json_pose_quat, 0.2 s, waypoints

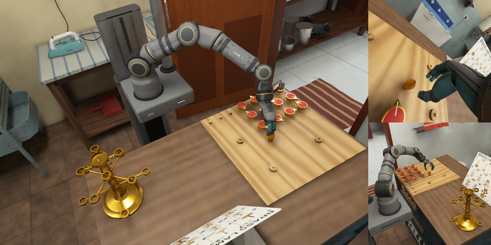R 531 328 88, 0 0 -100, 91 -41 0, 37, tips 13 15 104, 18 64 105, 4 64 105. Base. Camera 1013 -186 830, -66 24 -71, 44 89 -12
{"arm": {"position": [0.531, 0.328, 0.088], "rotation": [0.002, 0.838, 0.545, -0.002], "gripper": 0.037, "thumb": [0.013, 0.015, 0.104], "index": [0.018, 0.064, 0.105], "middle": [0.004, 0.064, 0.105]}, "base": [0.000, 0.000, 0.000]}

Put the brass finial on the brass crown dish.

{"arm": {"position": [0.540, 0.349, 0.055], "gripper": 0.033, "thumb": [0.013, 0.018, 0.104], "index": [0.018, 0.062, 0.105], "middle": [0.004, 0.061, 0.105]}}
